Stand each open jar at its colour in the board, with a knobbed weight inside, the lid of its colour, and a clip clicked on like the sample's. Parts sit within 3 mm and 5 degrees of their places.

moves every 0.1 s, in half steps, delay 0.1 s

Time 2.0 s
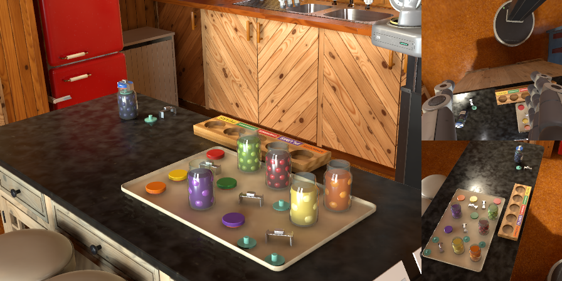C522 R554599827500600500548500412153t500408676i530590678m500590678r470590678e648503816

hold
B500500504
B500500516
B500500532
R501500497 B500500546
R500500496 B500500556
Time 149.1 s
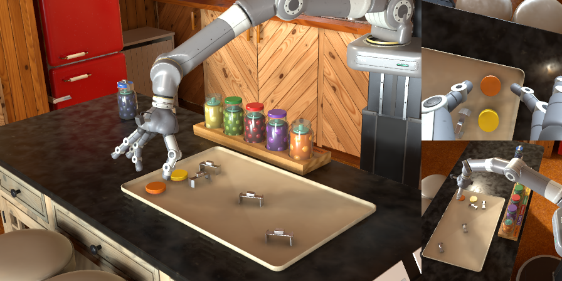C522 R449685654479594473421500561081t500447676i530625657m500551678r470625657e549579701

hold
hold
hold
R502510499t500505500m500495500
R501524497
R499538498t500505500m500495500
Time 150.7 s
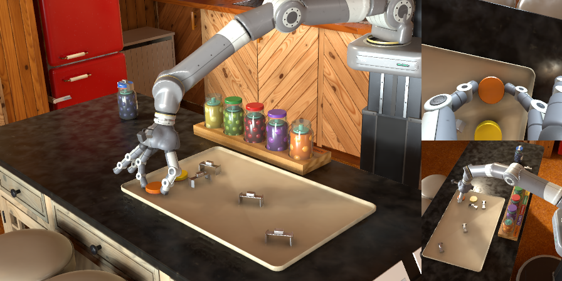C522 R449697653479594473421500561055t500459676i530625657m500538678r470625657e547587702

Rt500508498i500496503m500487497r500496504
Rt500513497i500493506m500479495r500493506
Rt500514497i500493506m500479495r500492506
R500500500t500515497i500492506m500479495r500492506
R500486500i500492506r500492506
R503468501i500492506r500492505
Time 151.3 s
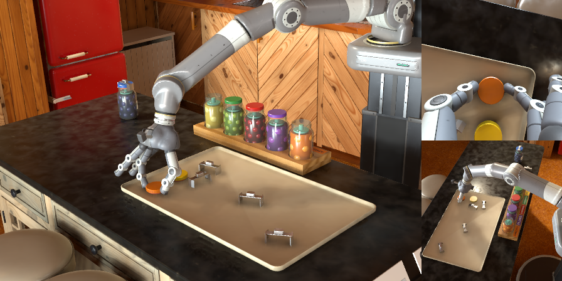C522 R449697653479594473421500561052t500460676i530617663m500535678r470616663e547587702

R512446505i500492505r500492505
R526436508500498500500i500492505r500492505
R542434512500494500500r500492505
R558440519502488499500i500493504r500492505
R575446525501480497500i500494503r500491504
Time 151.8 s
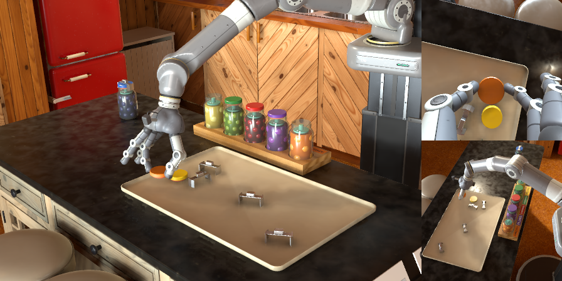C522 R455683655479594472420499559052t500461676i530605671m500535678r470605671e551569702

R587452530501472497500r500492504e526402547
R596460532501466497500i500496502
R597466533501464497500i500496502
R598472532501462497500
R601474533501462497500
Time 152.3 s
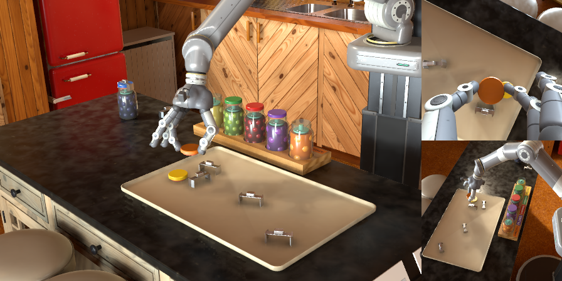C522 R479671663487594468407499536052t500461676i530598675m500535678r470595676e559543714

R601476533501462497500
R599478534501460497500
R599478534501460497500
R599478534501462497500
R601478533501462497500
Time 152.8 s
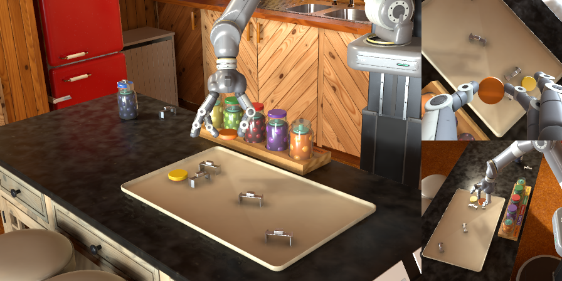C522 R507664672499594466400499501052t500461676i530596676m500535678r470595676e568528727

R600478531500462496500
R598478532500462496500
R599478534501462497500
R601478533501466497500
R602480530501470497500
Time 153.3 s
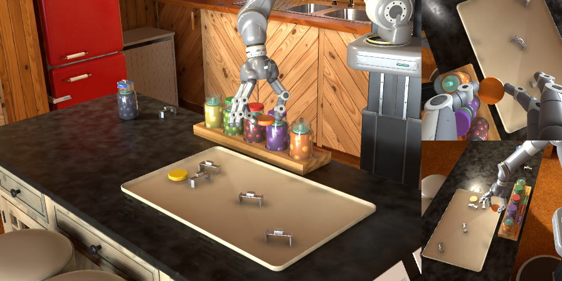C522 R534658681511594468406499466052t500461676i530596676m500535678r470595676e580516736

R596486529501478497500
R586496528501486497500
R558510519
R527520510
R507516500
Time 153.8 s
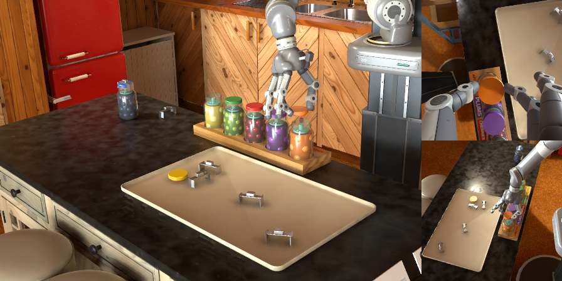C522 R558656689516594471413499450052t500461676i530596676m500535678r470595676e593509740

R500506500
R500500500
hold
hold
hold
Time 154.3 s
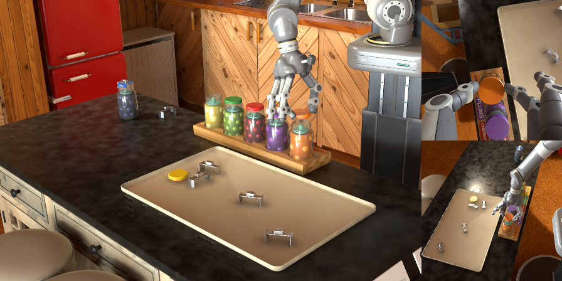C522 R559658689517594471413500450052t500461676i530596676m500535678r470595676e591510740

hold
R502506499
R503514498
R502518499
R500518500
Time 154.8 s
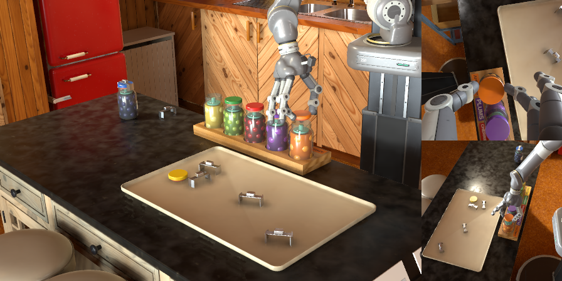C522 R560660689517594471413500450052t500461676i530596676m500535678r470595676e590510739

R500518500
R500516500
hold
hold
hold
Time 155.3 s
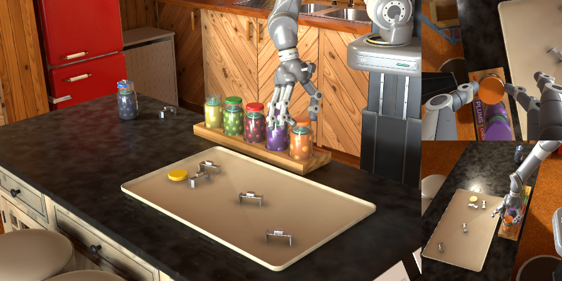C522 R560664688518594471413501450052t500461676i530596676m500535678r470595676e585513739

R500500500t500507499m500489498
Rt500501500m500499500
Rt500498500m500501500
R500496500t500497500m500502500
R500484500t500496500m500503500
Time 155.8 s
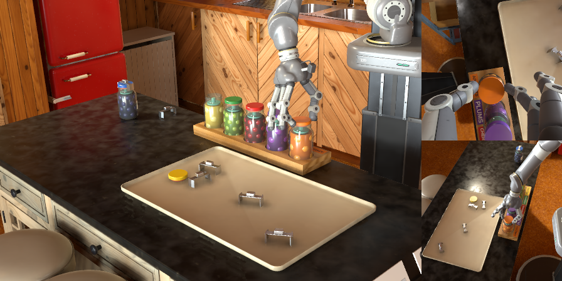C522 R560664688517594471413500450055t500459676i530596676m500537678r470595676e585513739

R497470499t500492500i500508496m500509500r500509496
R480462498t500488500i500517490m500513500r500517491
R456460493t500490500r500520488
R429472486503496501500i500516489m500507500r500520486
R406486483505494504500i500514489
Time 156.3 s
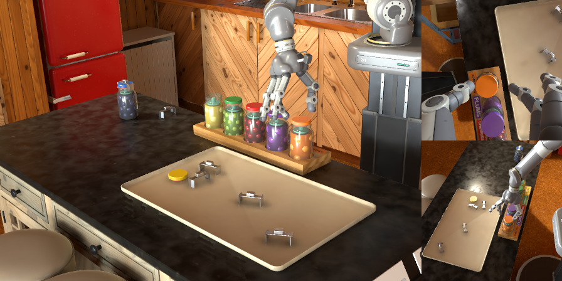C522 R555656688517594471413500450076t500449676i530609669m500548678r470608669e591510739

R398496481508492505500i500511491r500510492
R396500482510492506500i500507494
R398502481511490507500i500504497r500503497
R398502481510490508500r500502498
R398502481510490508500
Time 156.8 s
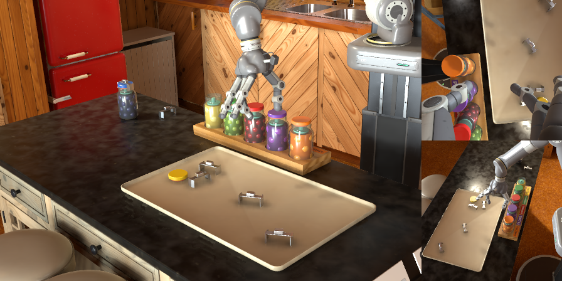C522 R528654683515597479418501443081t500447676i530624658m500551678r470623658e578518733

R398504481511490510500
R398506481509490511500e454550474
R398508481509490511500
R401512482509490511500
R405518482509490511500
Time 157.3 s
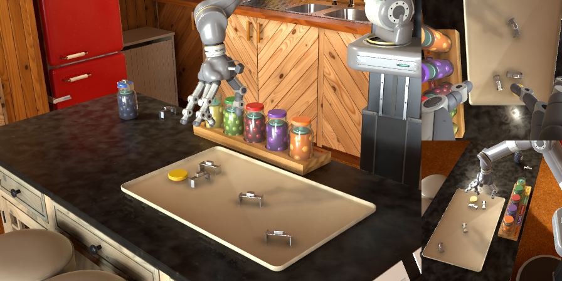C522 R499655679510599490423501436081t500447676i530625657m500551678r470624657e565532724

R408530482508490509500
R414538484508490509500
R426544488508492509500
R442546488504494507500
R453554491501496506500
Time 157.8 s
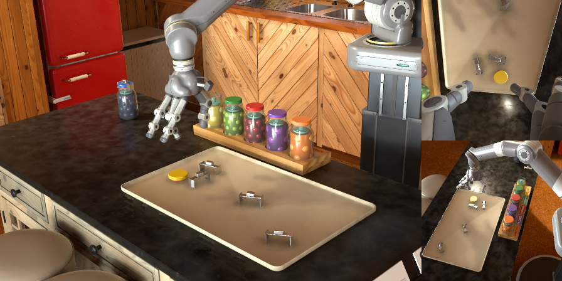C522 R475664674503600499430501429081t500447676i530625657m500551678r470624657e553552715

R461562493
R471568494500498504500
R484568496
R493554497
R496538500
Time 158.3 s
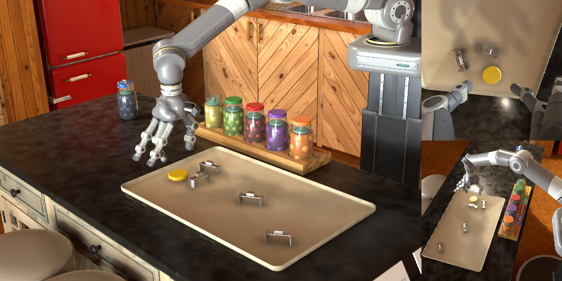C522 R465681673500600500431500427081t500447676i530625657m500551678r470624657e547571711

R498518501
hold
R502500499500500500500
hold
R500500500
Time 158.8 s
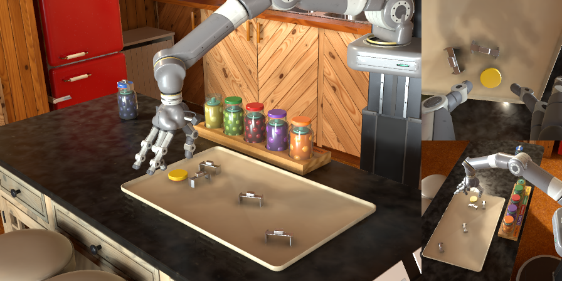C522 R465686673500600500431500427081t500447676i530625657m500551678r470624657e546575710

hold
hold
hold
R500512500t500504500m500496500
R501524502t500505500m500495500
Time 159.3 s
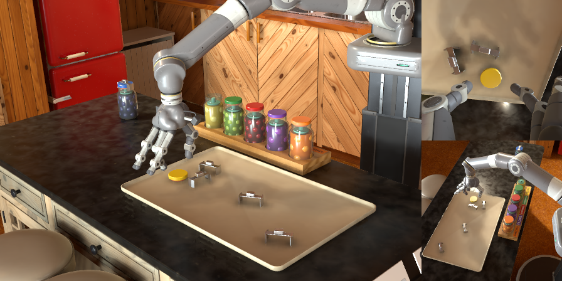C522 R465686673500600500431500427081t500447676i530625657m500551678r470624657e546575710

R501540502t500505500
R500546500t500505500m500495500
R502542499t500505500m500495500
R500526500t500505500m500495500
R498512501t500505500m500495500
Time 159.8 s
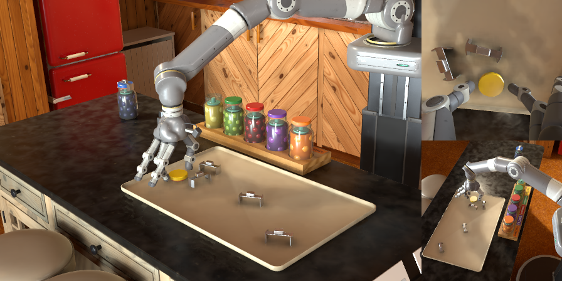C522 R465696673500600500431500427069t500452676i530625657m500545678r470624657e545581710

Rt500505500m500495500
R501504502t500505500m500495500
Rt500505500m500495500
Rt500505500m500495500
Rt500505500m500495500
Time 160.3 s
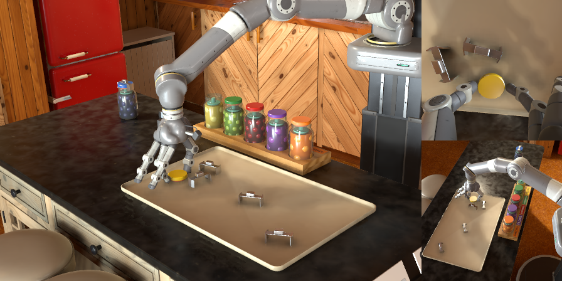C522 R465697673500600500431500427059t500458676i530625657m500540678r470624657e544582710

Rt500505500m500495500
Rt500505499i500499501m500493499r500499502
Rt500509498i500495504m500485497r500495505
Rt500514496i500491507m500478494r500493506
R501502502t500513497i500492507r500493506
R501488502t500514497i500492506m500478495r500492506
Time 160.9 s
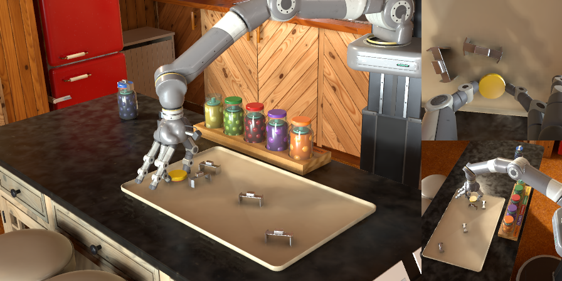C522 R465697673500600500431500427053t500461676i530620661m500537678r470621660e544582710

R501470506i500492506r500492506
R507450524i500492506r500492506
R516442546i500492505r500492505
R522440568i500493504r500492505
R528446586i500497502r500493504
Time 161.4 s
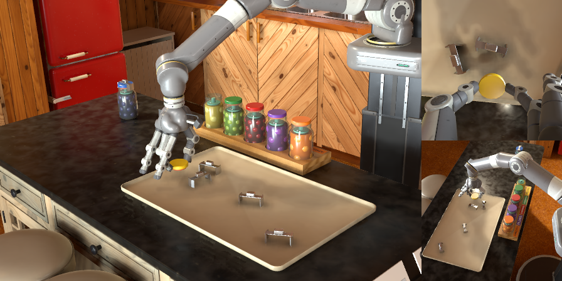C522 R466688678499600500431500427053t500461676i530609669m500537678r470610669e546571713

R532452593i500496502r500493504
R532456597i500495502r500494503e519428563
R532458597501498497500i500497501r500495502
R532460597i500496502r500496502
R531460595i500495502r500496502
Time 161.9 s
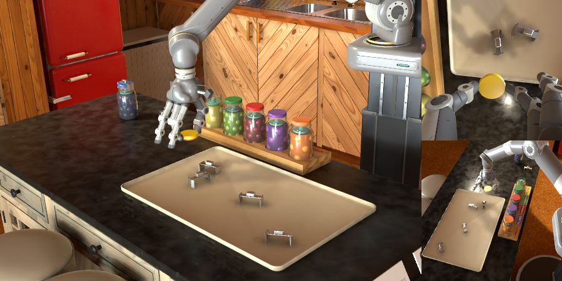C522 R475675703499600500432499427053t500461676i530601674m500537678r470599674e551548729

R531458595
R531458595
R529458597i500498501m500478494r500498500
R529458597502498499500
R532458597
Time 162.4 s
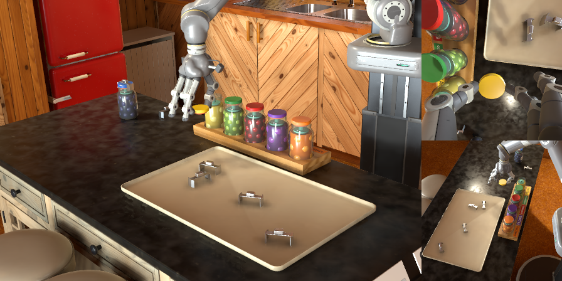C522 R483663730500600500432500427053t500461676i530596676m500537678r470595676e561534744

R532462597
R531468595499500498500
R526484587
R521502571
R514518543
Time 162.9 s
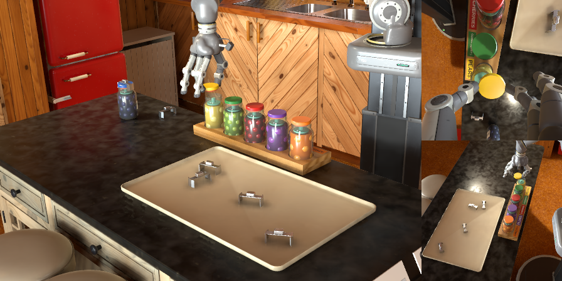C522 R492654756500600499433499426053t500461676i530595676m500537678r470594676e570525756

R507526516502500499500
R502518503
hold
hold
hold
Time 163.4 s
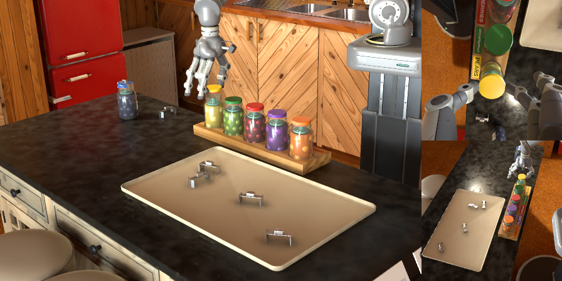C522 R494659762500600500433500426053t500461676i530595676m500537678r470594676e569526758

hold
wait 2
R501506502
R499514503
R499518503
R500518500
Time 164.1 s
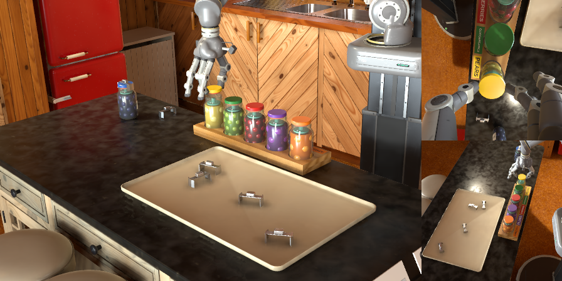C522 R494660762500600500433500426053t500461676i530595676m500537678r470594676e569527758

R502516499
R500514500
R500508500
hold
hold
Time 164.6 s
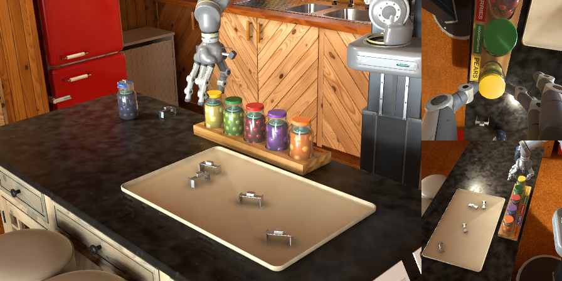C522 R494664763500600500433500426053t500461676i530595676m500537678r470594676e567529759

hold
Rt500507499m500489498
Rt500501500m500499500
Rt500498500m500501500
Rt500497500m500502500
R500492500t500496500m500503500
R500484500t500492500i500509496m500508500r500509496
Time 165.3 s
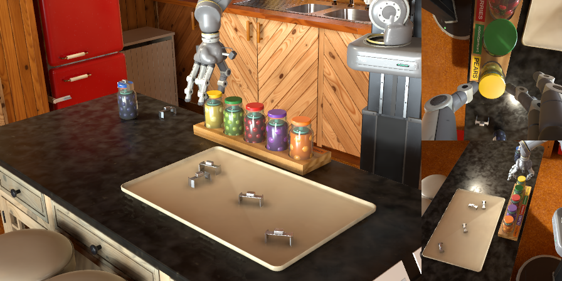C522 R494664762500600500433500426057t500459676i530595676m500539678r470594676e567529759

R500482500i500517491m500507500r500516492
R500484500i500520488r500522488
R500492500i500519486r500519488
Ri500513490r500514490
Ri500510492
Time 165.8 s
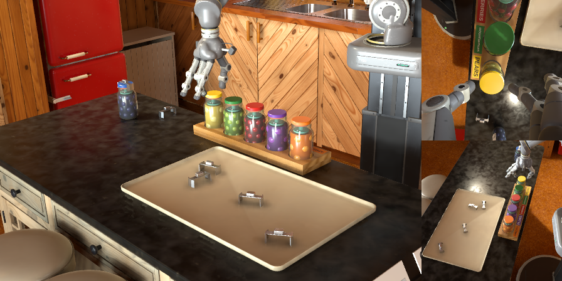C522 R494660762500600500433500426071t500452676i530614665m500546678r470616664e569527758

Rr500505496
Rr500505496
Ri500502499
hold
hold
